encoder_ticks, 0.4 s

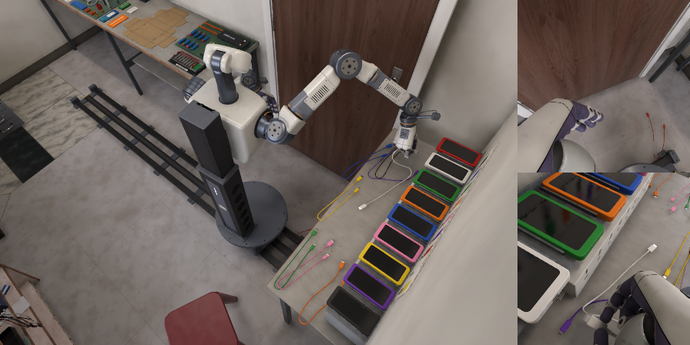R joints 129 18 131 84 1 49 -38, 396 -671 920, 29 -34 -89, -95 -4 -30, 2, tips 18 33 107, 19 55 109, 7 45 64, -10 43 57, -21 41 52. L joints 14 27 -26 126 51 -96 53, 364 64 785, -50 -44 -74, -86 21 46, 96, tips 15 12 123, 21 -106 124, 4 -106 125, -13 -107 122, -28 -104 102. Torso joints 609. Base. Camera -589 -728 2104, 39 39 -84, 59 -80 -10
3512,2253,3544,3006,2054,2609,1611,2,18,33,107,19,55,109,7,45,64,-10,43,57,-21,41,52,2206,2351,1747,3484,2631,952,2654,96,15,12,123,21,-106,124,4,-106,125,-13,-107,122,-28,-104,102,609,0,0,2048

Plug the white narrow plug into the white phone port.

3509,2295,3537,2960,2049,2617,1586,0,19,36,104,19,52,107,7,45,65,-10,43,57,-21,41,52,2207,2349,1746,3484,2630,951,2656,96,15,12,123,21,-106,124,4,-106,125,-13,-107,122,-28,-104,102,609,0,0,2048
